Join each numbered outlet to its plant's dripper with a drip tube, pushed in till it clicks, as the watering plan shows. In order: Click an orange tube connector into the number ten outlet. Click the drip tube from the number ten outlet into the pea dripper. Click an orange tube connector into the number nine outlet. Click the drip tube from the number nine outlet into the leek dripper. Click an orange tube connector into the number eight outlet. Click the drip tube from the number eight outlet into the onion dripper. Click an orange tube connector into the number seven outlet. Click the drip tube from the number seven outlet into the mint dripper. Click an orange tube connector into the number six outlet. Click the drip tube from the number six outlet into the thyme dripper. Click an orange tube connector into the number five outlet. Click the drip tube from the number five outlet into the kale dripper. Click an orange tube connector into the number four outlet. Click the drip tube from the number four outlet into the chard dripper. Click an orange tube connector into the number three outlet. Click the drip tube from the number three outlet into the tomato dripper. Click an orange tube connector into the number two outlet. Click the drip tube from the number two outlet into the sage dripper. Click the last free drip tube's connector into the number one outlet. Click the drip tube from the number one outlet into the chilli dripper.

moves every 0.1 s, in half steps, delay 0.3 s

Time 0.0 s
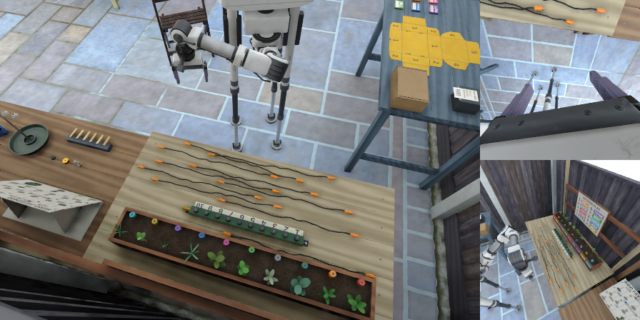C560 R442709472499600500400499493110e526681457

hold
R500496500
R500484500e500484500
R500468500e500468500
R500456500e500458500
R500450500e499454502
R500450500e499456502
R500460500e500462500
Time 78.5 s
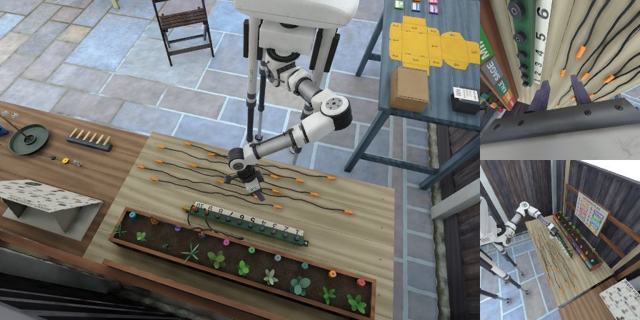C560 R515758359541589480482529594041e572673395

R545520497514520472500
R535526497514520472500
R523532498514520472500
R513538498514520475500e460522480
R504538499511516477500e457524479
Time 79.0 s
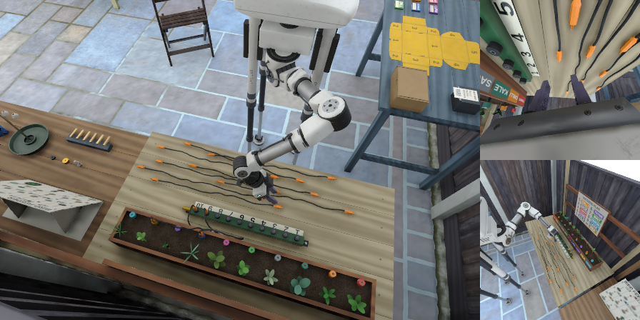C560 R529763358559578482507517598041e570674394

R502530499507512482500
R500520500505508489500
R501508502504504495500
hold
R500500500
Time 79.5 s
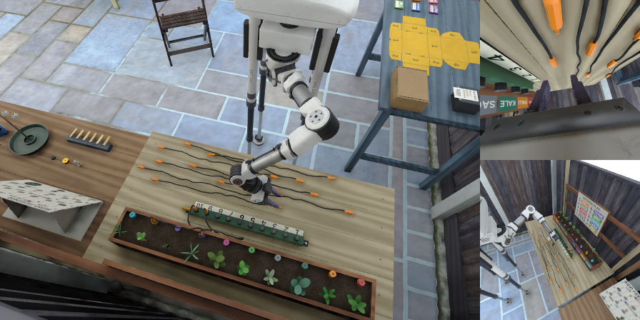C560 R533772358572566480525502597041e560680389

hold
R498504497498500501486
R497516492500498500500
R497526490500494500481
R497532492
R499530496500498500500
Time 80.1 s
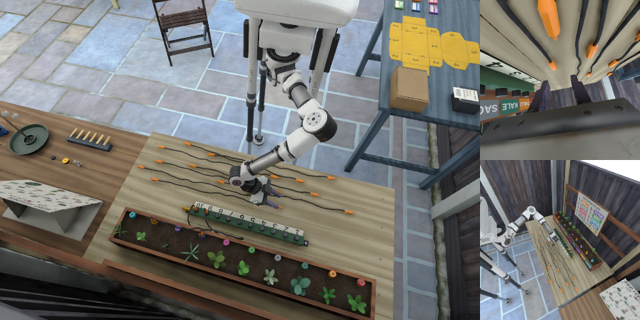C560 R533773358573565479527501596041e559681388

R499526498
R500520500
R500510500
hold
R500500500500500500478
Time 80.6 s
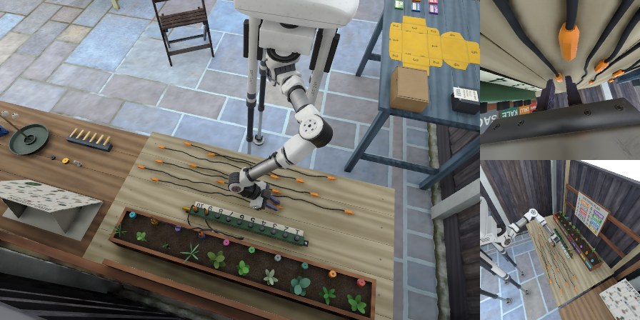C560 R532781356574564482524500597022e557688386

hold
hold
hold
hold
hold
hold
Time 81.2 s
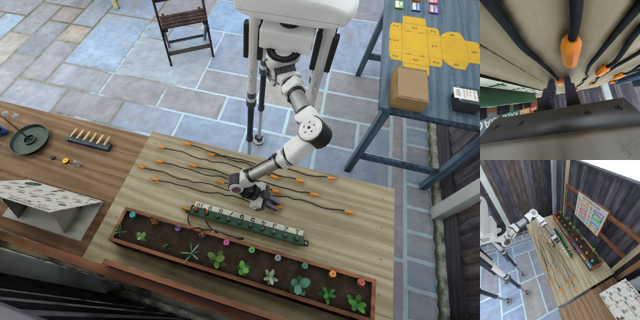C560 R532782356574564482524500597013e557689386

hold
R498486501498496507500e508484504
R498470501492490513500e523468511
R500456503489486518500
R498450504489482523500
R491450504488480524500
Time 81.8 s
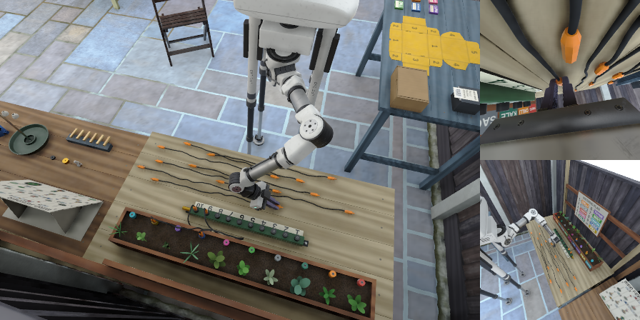C560 R532780356573566482522503598011e557687387

R484456505486478525500
R475466503485478526500
R465476503486480528500e522484513
R456484505486480528500
R451486504486478528500
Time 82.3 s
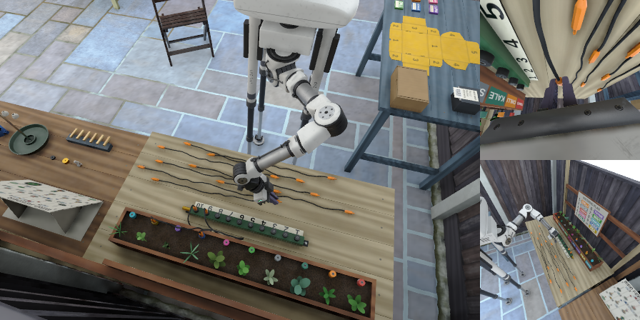C560 R530767357559579485502518598011e568678392

R451488504486478528500
R451488504485478526500
R450488502485480526500
R450490502486480528500e507504502
R451490504486478528500
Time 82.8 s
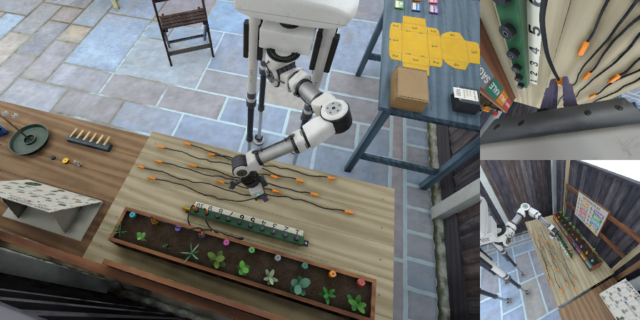C560 R517763358541590483477529593011e573677394

R450488502486478528500
R450490502486480528500
R451490501486480528500
R448490501486480528500e502508499
R450490502485478526500
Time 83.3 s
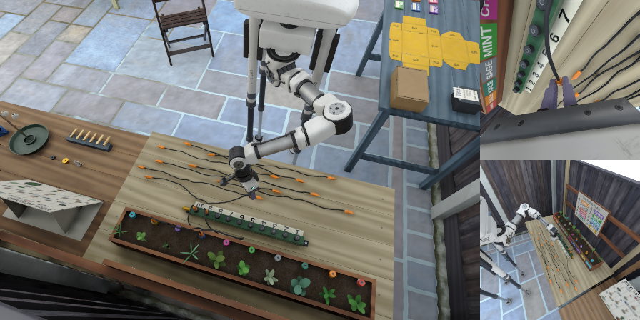C560 R504760359521595476451532581011e575679395

R450490502485478526500
R450492502486480528500
R450492499486480528500
R450492499484480529500
R450492499486478528500e488522491
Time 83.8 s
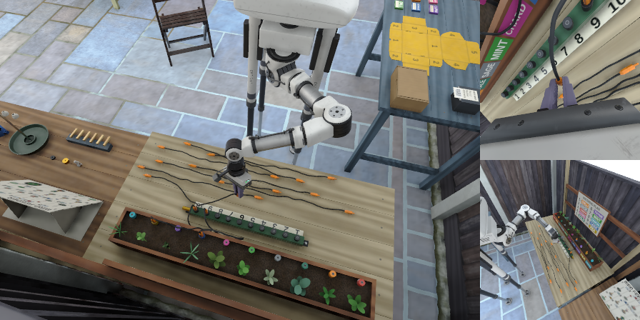C560 R490758359503593465429527565011e575682394

R451496494485478526500e485520489
R454504482485480526500e485528489
R461512467486482525500e486536491
R467522452488482524500e484542492
R470528442488484521500
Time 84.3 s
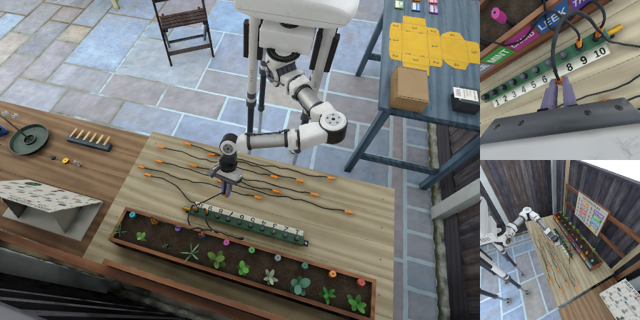C560 R476756358488586451412514546011e572688392

R478526447490488517500
R485518459494492512500
R492510479496496505500
hold
hold
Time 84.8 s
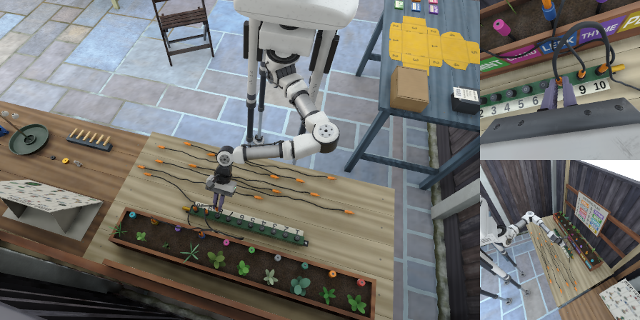C560 R469762345481578440405501531011e568700389

hold
hold
hold
hold
hold
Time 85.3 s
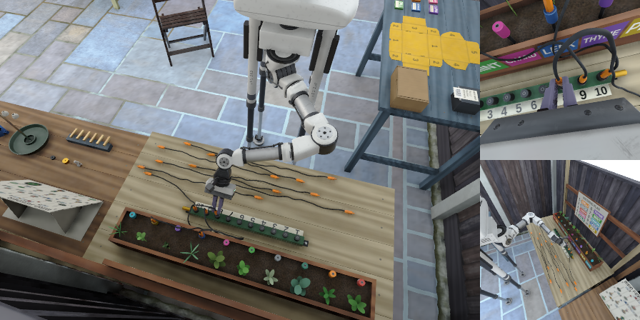C560 R468763343480577439405500530011e568702389

hold
R500502500498500501500
R502506499
R502510499498500501500
R501510502497500500500
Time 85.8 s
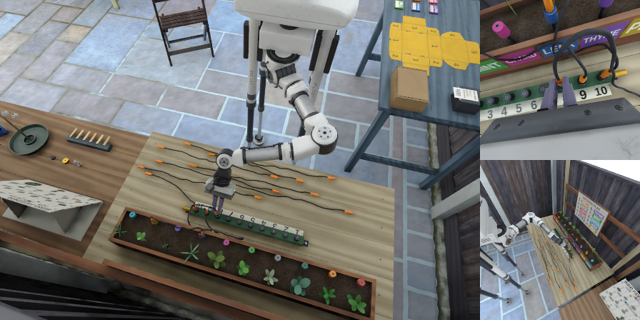C560 R468763343480577439405500530011e568702389

R501510502
R500510500
R500512500
R500512500
R500510500
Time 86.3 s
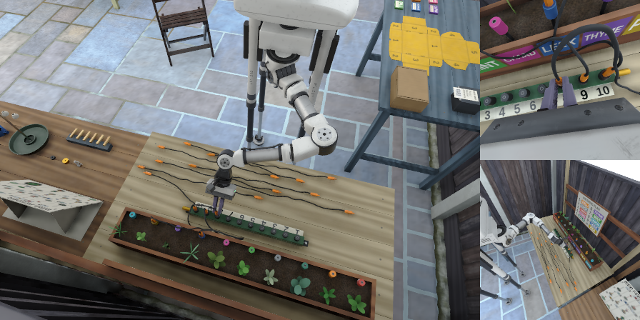C560 R468765343480576437405500530011e568704389

R500512500503500500500
R500516500
R501518502
R501520502503500498500
R501524502
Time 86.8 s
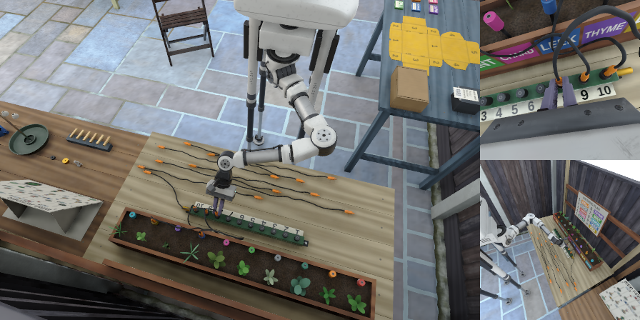C560 R468767343480576438405500531011e568706389

R503528500e494506499
R503532500506500498500e497506500
R503534500e494510499
R501534502508498497500e493510498
R502538503
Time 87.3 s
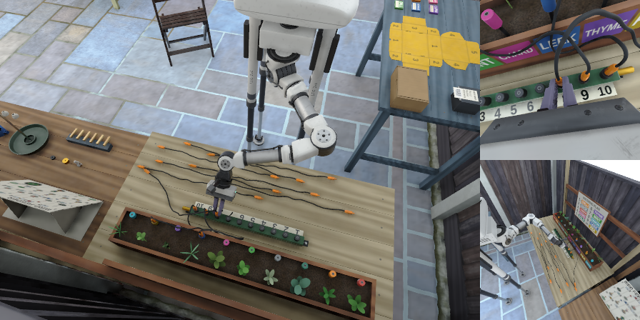C560 R468769343480575437405500531011e568706389

R504542502510500497500
R498504497500500500500
hold
hold
hold
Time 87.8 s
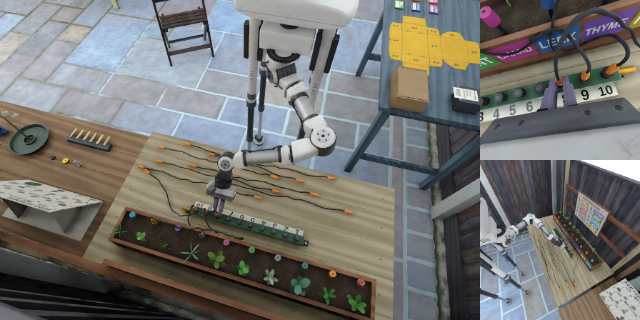C560 R468769343480575437405500531012e567707389

hold
hold
R499500498
R498498497
R498496497
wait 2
R500500500500500500500
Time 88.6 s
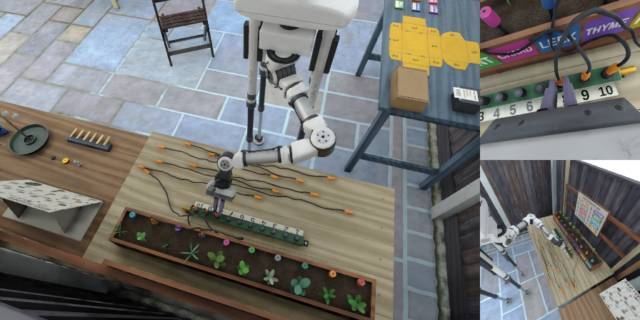C560 R468769343480575437405501530012e567707389

hold
hold
hold
R500500500500500500514
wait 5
R503498508
R508494528
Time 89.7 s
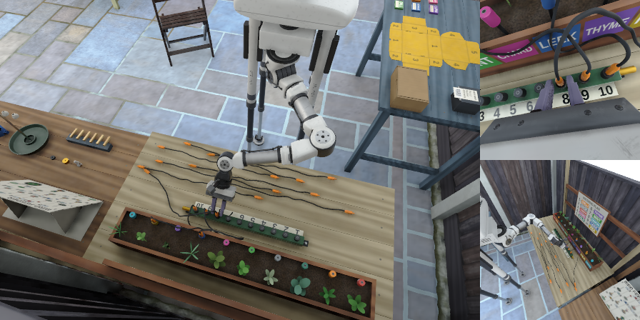C560 R468769343481575437405501530026e567707389

R515488551502498503500
R523482575511496505500e528490512
R517478584521494505503e522488509
R491478576529492506500e494496499
R463482562536492506505e466504488
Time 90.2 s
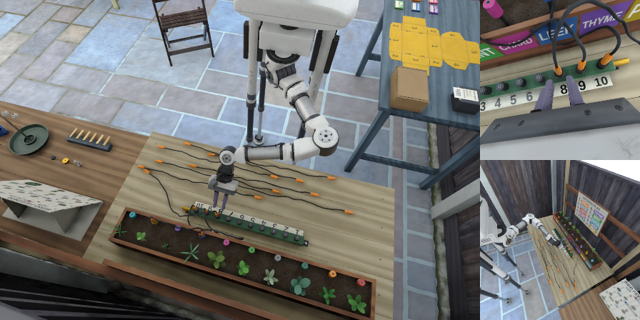C560 R471767351480576438404499529026e570707390

R439486549540494503500e442506478
R426488542540494503503e432506475
R423488537538494504500
R422488535538494504503
R422488535538494504500
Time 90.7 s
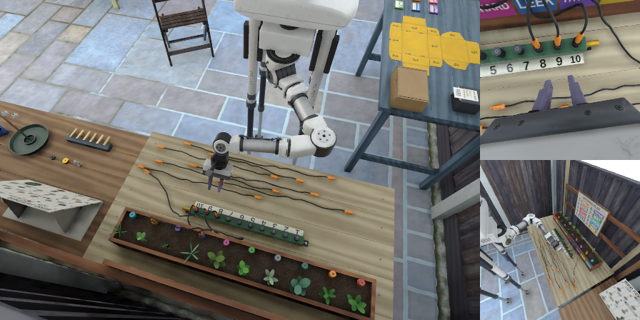C560 R463762369480590462403487521034e567706389

R422490535536492506500e428516490
R423492534536488506500e431512494
R425494533535486504503
R426496532534484505500
R428498530532482506500
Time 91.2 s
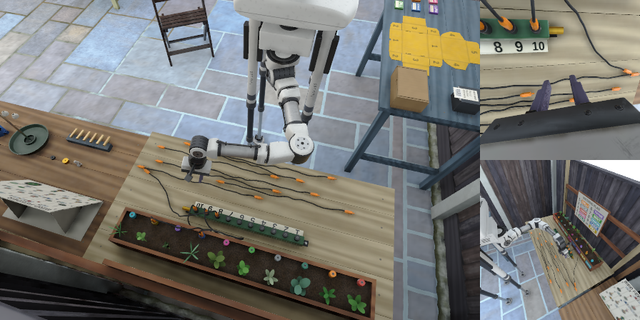C560 R441759379477597494403477507037e547710384

R431500528532480506500
R434502528531478505500e449520508
R434502529529476506500e454518509
R435502526528474504503e455518510
R438504523528474504500
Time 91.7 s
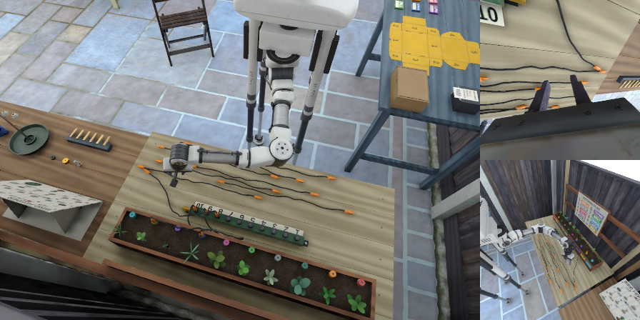C560 R422758387471594520405474483040e529717385

R441506524528474504500
R442506523526474505500
R442508523526474505503
R441506521528474504500
R439508522528474504500e467520516
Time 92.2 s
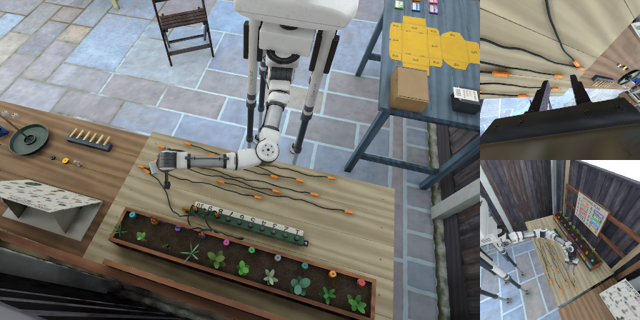C560 R405759394461585536413479454043e516722388

R441506521528474504500e472518516
R445516520526474505500
R452536515525476504500
R464550512521482505500
R482550506512490503500
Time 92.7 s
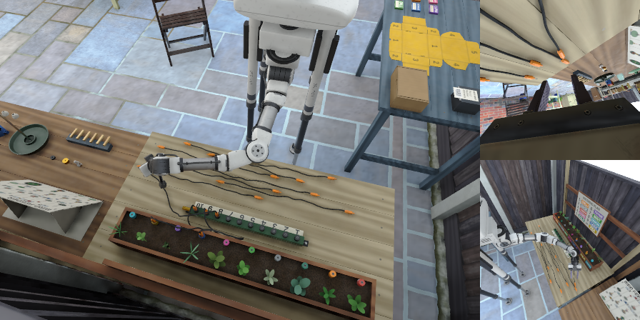C560 R388761399448572545428491431043e507728392

R494540502507496502500
R500520500
hold
hold
hold
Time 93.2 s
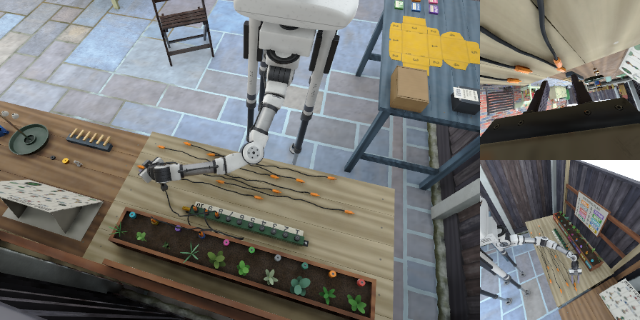C560 R382773402440564549437500423043e504738398

R497514500499496498483
R494526499499494498479
R494532499500494500500
R496532498e498508504
R497528500
R500520500
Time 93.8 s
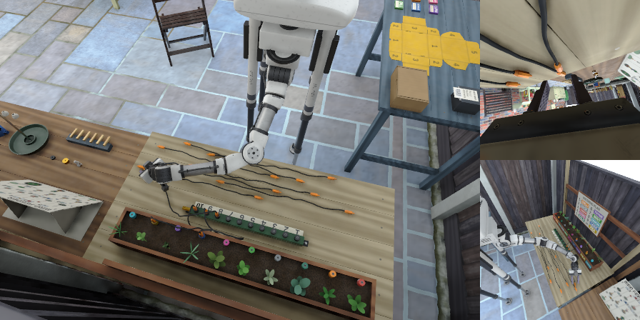C560 R382776401440564547439500421043e504740398

R501512502499500498500
hold
hold
R502506499500500500478
hold
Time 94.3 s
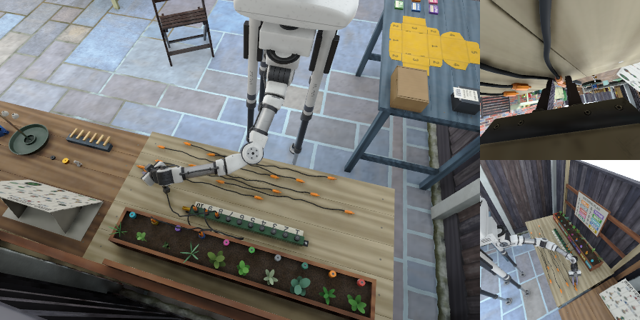C560 R381781401439564546440500420022e504741399

hold
hold
hold
hold
hold
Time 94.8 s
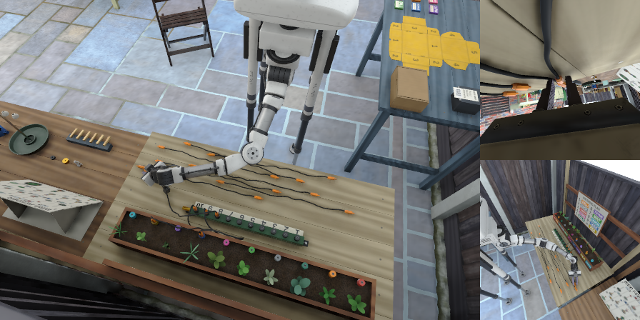C560 R381781401438564546440500420022e504742400

hold
hold
hold
hold
R501490502490504497500
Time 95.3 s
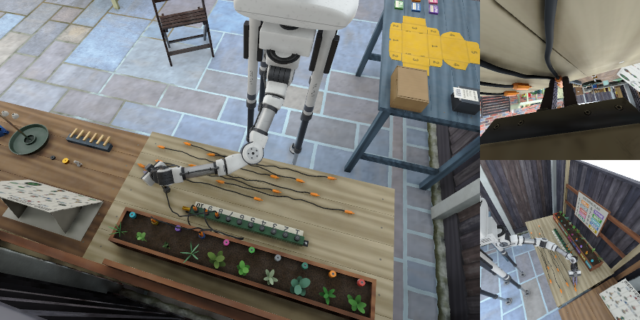C560 R381781401439564546440500420012e504742400

R504470505485510496500
R507448510479514495500
R510436510474516495500
R511438505471520494500e493438478
R513446498472520493500
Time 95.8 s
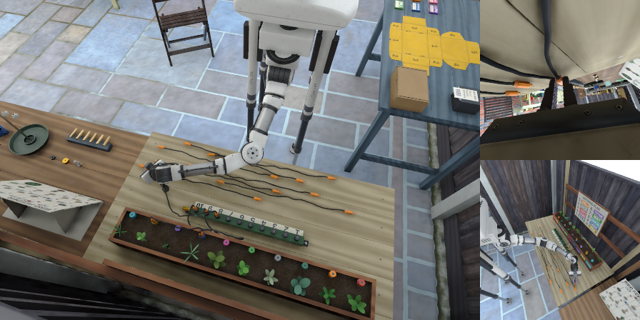C560 R382779402441567545437496422012e504739398

R517454490472520493500
R521460485471522494500
R520464480468522494500
R520464480470520492500
R520464480470520492500
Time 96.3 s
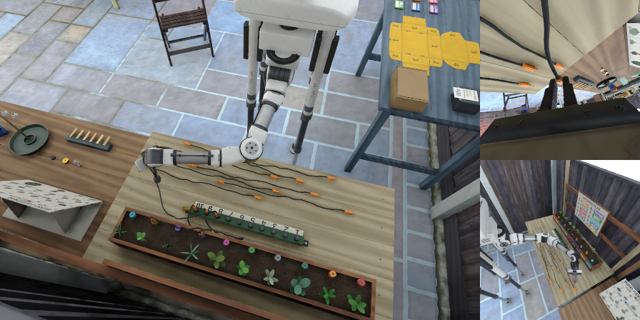C560 R385763402452581535424482437012e502725393

R520464480471520494500
R521466477471520494500e507450492
R521466477470520492500
R522466476468520494500
R522468476468522494500
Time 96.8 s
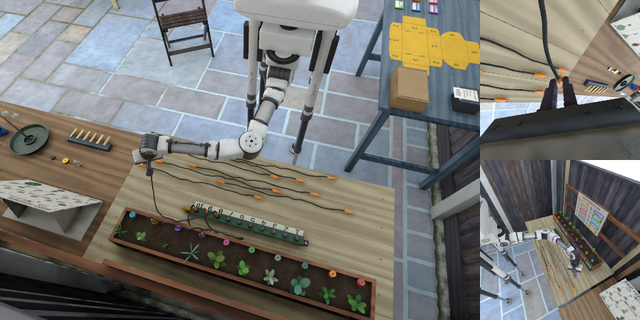C560 R391753397463591518413472460012e502712391

R524472475470520492500
R525472474471520494500
R526474471471520494500
R528478470471520494500
R529484469470520492500e524464495
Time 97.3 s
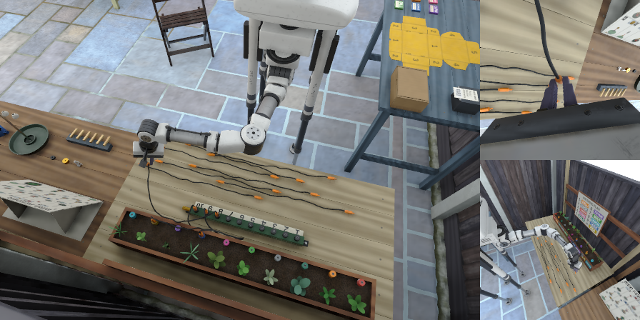C560 R397745391470595497405470487012e504700389

R531488465470520492500
R523490461471520494500
R512492452471520494500
R497498442472518496500
R485502432474516495500e491488504
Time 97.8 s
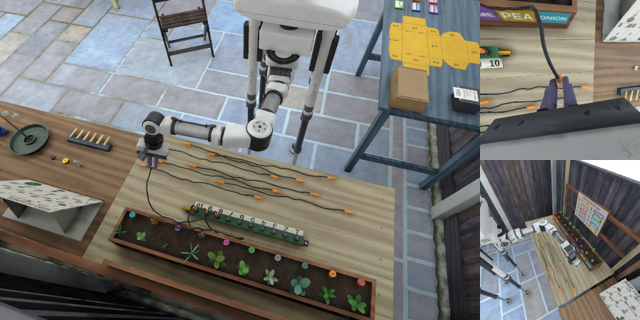C560 R405739382474593476404476513012e509692388

R471508427476516495500e480494507
R463508426478516497500e472502508
R458510426480514497500e465510510
R457510425480512497500e462512513
R457510425480512497500e463514514
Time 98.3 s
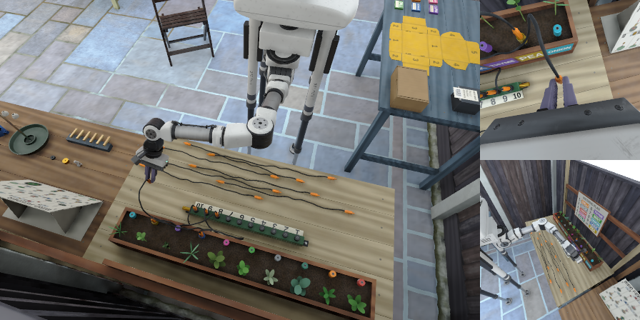C560 R403739366473587458407487534012e509689388

R458510429480512497500e457514516
R466510443483510497500
R475506459487508499500
R486504478
hold
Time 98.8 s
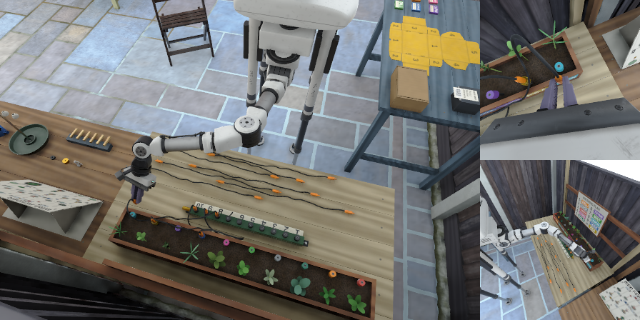C560 R392741345470579447412498547012e498692392

R498500501500500500500
hold
hold
R500502497
R499506496
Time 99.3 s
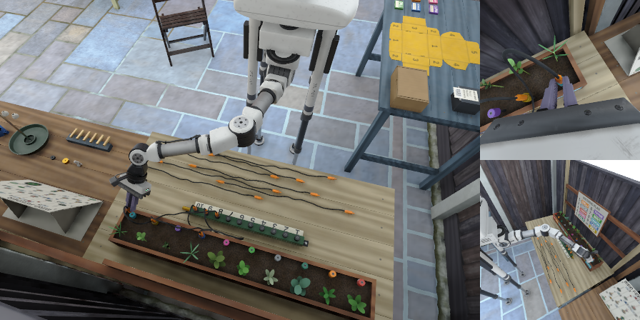C560 R389742340468576443413501550012e495694393

R498508494
R498506494
R499508498
R500510500
R500512500502500499500
